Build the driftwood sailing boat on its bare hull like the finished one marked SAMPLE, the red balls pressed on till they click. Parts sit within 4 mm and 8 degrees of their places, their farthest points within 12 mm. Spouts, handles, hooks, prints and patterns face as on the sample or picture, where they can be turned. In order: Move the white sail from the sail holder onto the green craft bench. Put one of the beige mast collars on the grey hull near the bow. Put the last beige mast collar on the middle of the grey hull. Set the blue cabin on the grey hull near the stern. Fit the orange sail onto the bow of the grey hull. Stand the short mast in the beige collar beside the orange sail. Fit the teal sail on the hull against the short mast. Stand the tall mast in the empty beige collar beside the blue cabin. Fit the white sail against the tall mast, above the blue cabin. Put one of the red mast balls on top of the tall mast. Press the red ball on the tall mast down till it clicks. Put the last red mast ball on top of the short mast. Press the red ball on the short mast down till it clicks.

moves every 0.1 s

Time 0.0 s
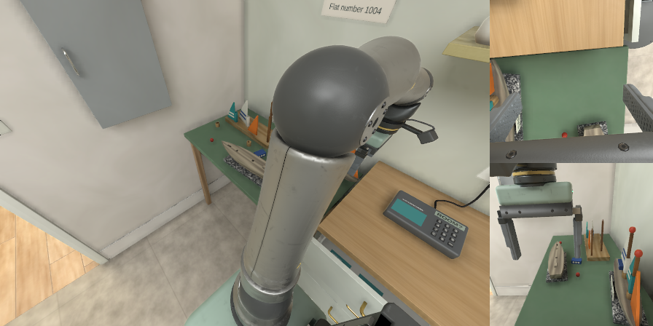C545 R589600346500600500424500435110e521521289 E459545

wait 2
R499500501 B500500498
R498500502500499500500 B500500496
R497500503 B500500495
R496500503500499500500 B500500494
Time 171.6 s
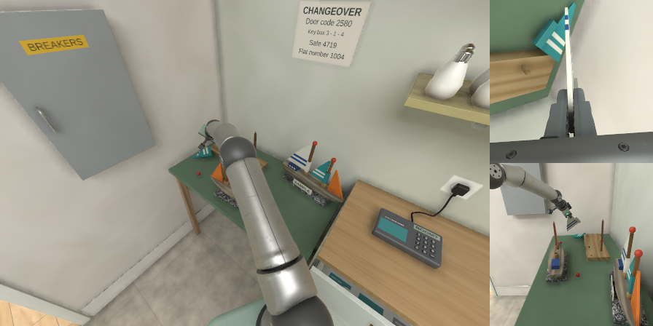C542 R450646467469567568414450510004e496579345 E481541

R477508515521481474500
R479513517521483474500
R481517517519487479500
R485519516516490485500
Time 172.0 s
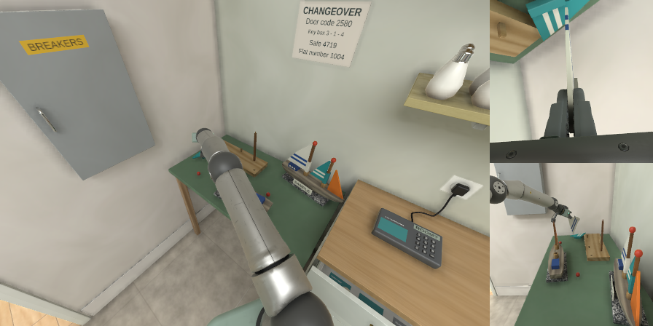C542 R442650473473557578404485478004e488594346 E481541

R491515511511494491500
R496510506506498497500
hold
R500501501501500500500
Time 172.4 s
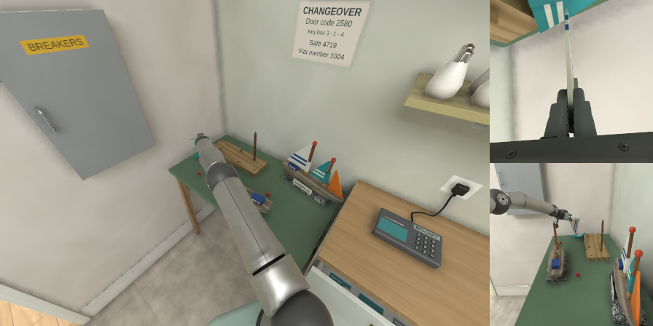C542 R438656477473548583405500470004e485603347 E481541

hold
hold
hold
R500503499
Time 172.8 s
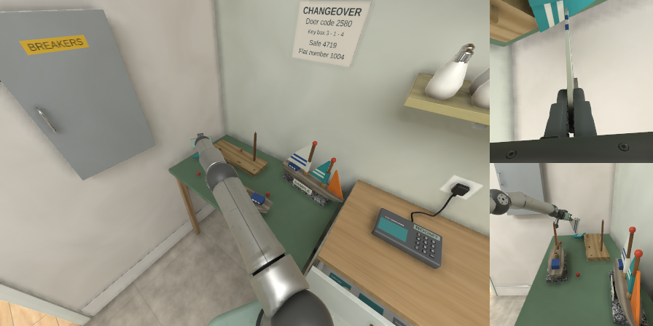C542 R438656477473548584405500470004e485603347 E481541

R501505499499500500500
R501505499
R501504500
R500503499499500500500
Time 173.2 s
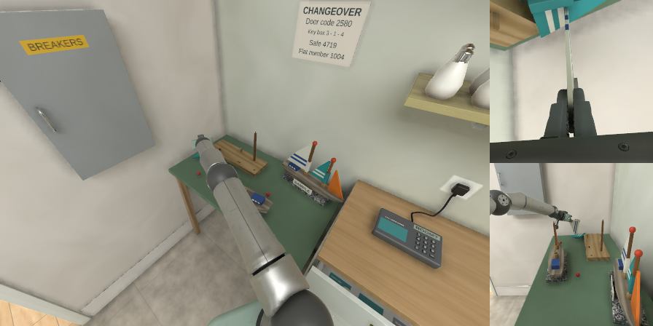C542 R438659477473549583405500470004e485604347 E481541

R501500498498500499500
R501499498498499499500
R501499498497499499500
R502498498496499499500
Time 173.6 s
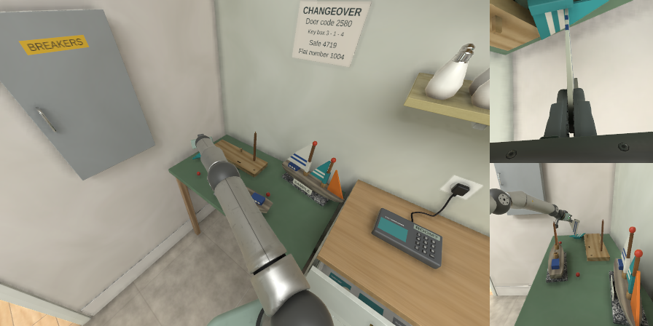C542 R439658476473553580405500469004e486603348 E481541

R503498497496498499500
R503499496496497498500
R503499496496497498500
R504499496496496499500
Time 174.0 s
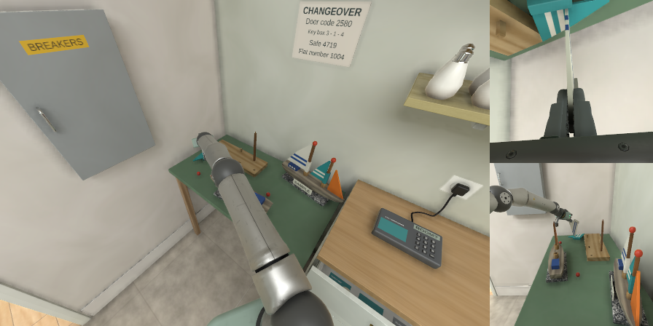C542 R440657474471558576406500465004e490600349 E481541

R505499496495495499500
R504499497496496498500
R502499497497498499500
hold
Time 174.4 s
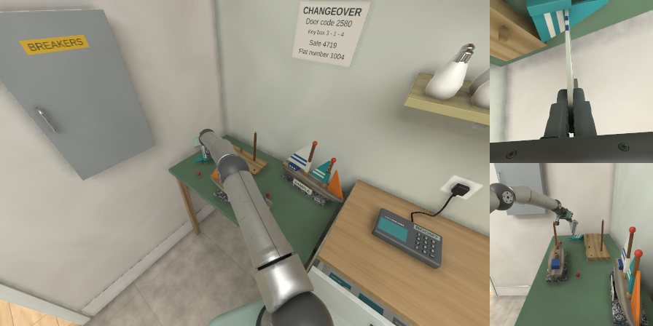C542 R442657473469563571408499460004e494598350 E481541

R501500500500499500500
hold
hold
R501500498500501499500
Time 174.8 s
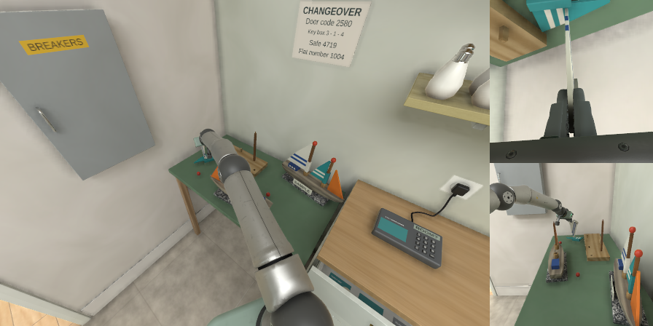C542 R442657473469563571408500460004e494598350 E481541

R502500495499501499500
R503499494498501499500
R504499494498501499500
R504499493498501499500
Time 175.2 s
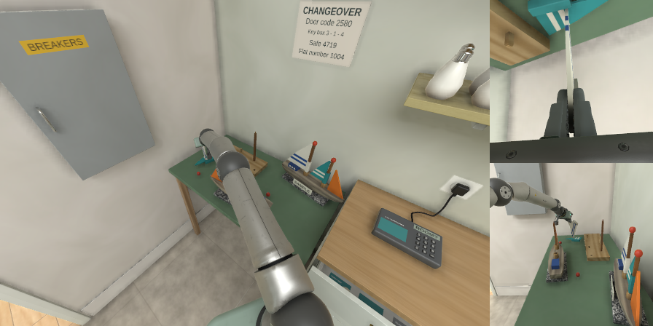C542 R443657470471565570408500461004e494594349 E481541

R505499493498501499500
R506499494497502499500
R506500493497502499500
R507499493497501499500
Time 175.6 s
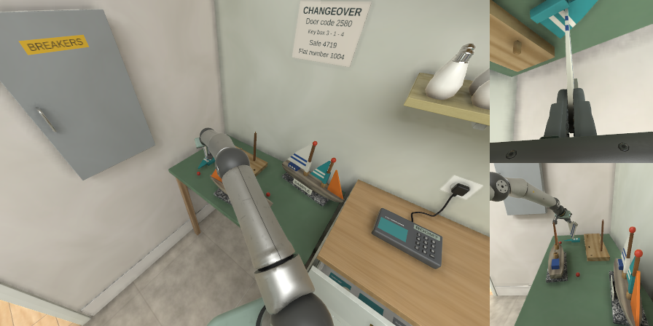C542 R446657467473569568407500463004e494589348 E481541

R508499494497501499500
R509499495497501499500
R509499495498501499500
R509499495498502499500
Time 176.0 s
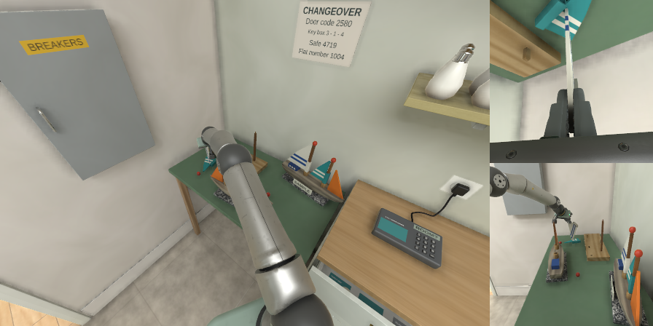C542 R450657465476572565406500465004e495585347 E481541

R509500497497502499500
R509499497497501499500
R510499498498501499500
R509499498498501499500
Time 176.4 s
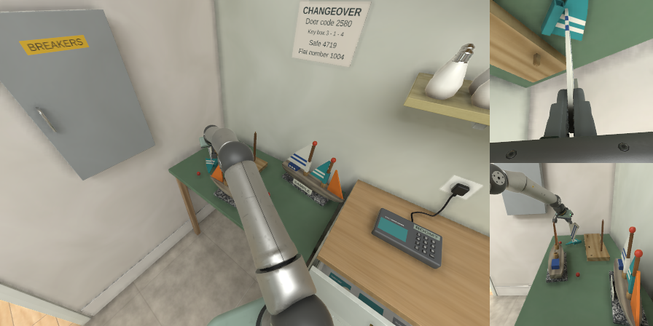C542 R454656463478575563406500467004e496583346 E481541

R508500499498501499500
R508500500498501500500
R506499500498501500500
R504499500
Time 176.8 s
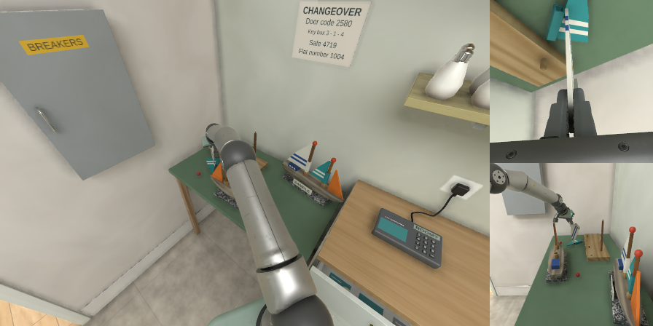C542 R457656463479577560405500468004e497582347 E481541

hold
hold
hold
R498496500501500500500
R497493501502500500500
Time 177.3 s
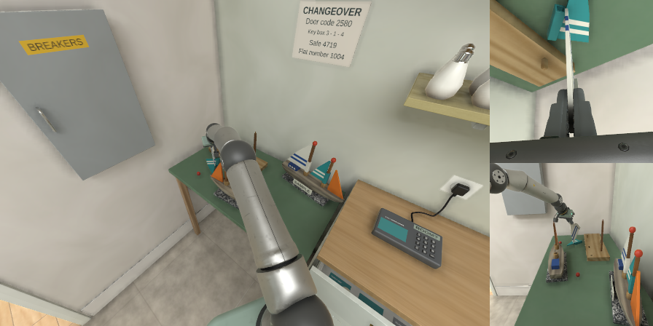C542 R457656463479577561405500468004e497582346 E481541

R497494505503500501500
R497498510503499501500
R496501512504499501500
R496502512505500502500
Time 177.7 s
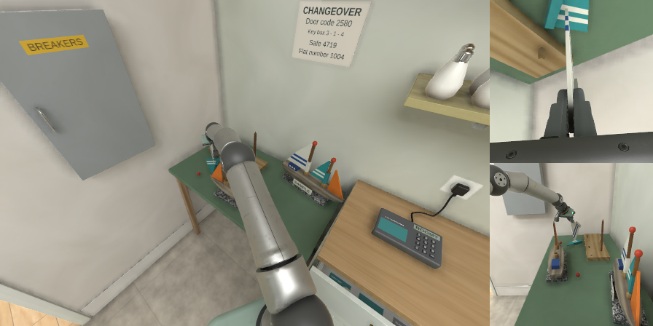C542 R455654467478573564405500467004e497585348 E481541

R496502513505500502500
R496502513505500502500
R496502513505499502500
R496502512504499501500
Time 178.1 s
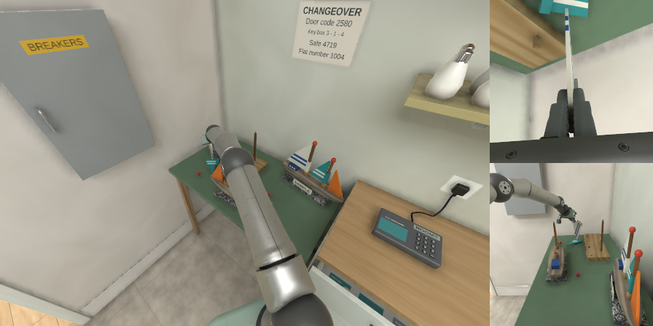C542 R453655473475568569406500467004e497591350 E481541

R496502513504500501500
R496503511504500502500
R498506507504499502500
R500509503504500501500
